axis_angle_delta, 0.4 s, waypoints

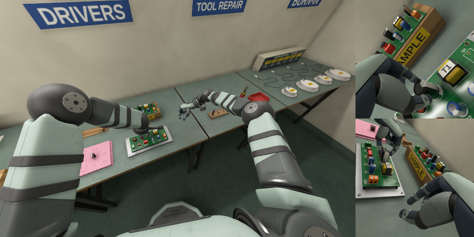R 599 -108 107, -32 30 -90, 48 87 12, 4, tips 13 27 104, 13 51 106, 6 37 62, -9 34 55. L 555 110 71, 1 0 -100, -97 -25 0, 11, tips 13 -21 104, 13 -53 106, 5 -38 53, -8 -36 46. Base. Camera 133 -12 651, 65 -9 -76, -14 -99 0

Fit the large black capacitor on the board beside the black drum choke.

right position: 0.0 0.0 0.0; rotation: -1.00 -0.02 0.03 0.1; gripper: 0.4; thumb: 0.0 0.0 0.0; index: 0.0 0.0 0.0; middle: 0.0 -0.1 0.0; ring: 0.0 0.0 0.0
left position: 0.0 0.1 -0.1; gripper: 0.0; thumb: 0.1 -1.2 -0.3; index: 0.2 1.1 -0.3; middle: 0.0 0.0 0.1; ring: 0.0 0.0 0.0
base: 0.0 0.0 0.0
